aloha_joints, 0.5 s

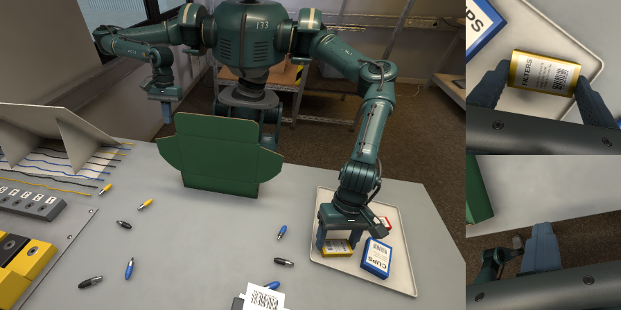R joints 82 67 -86 138 72 -85 69, 354 -227 141, 24 2 -97, 4 -100 -1, 0. L joints 85 38 -109 54 92 -56 34, 635 358 28, 25 5 -97, 26 -97 2, 74. Torso joints 447. Base. Camera 949 158 581, -72 -17 -68, -23 97 0
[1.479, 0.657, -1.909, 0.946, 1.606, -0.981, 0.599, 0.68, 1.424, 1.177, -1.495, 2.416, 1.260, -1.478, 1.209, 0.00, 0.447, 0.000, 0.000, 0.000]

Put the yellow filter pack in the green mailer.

[1.583, 0.732, -1.950, 1.104, 1.596, -1.024, 0.667, 0.59, 1.421, 1.180, -1.496, 2.421, 1.255, -1.475, 1.211, 0.00, 0.448, 0.000, 0.000, 0.000]
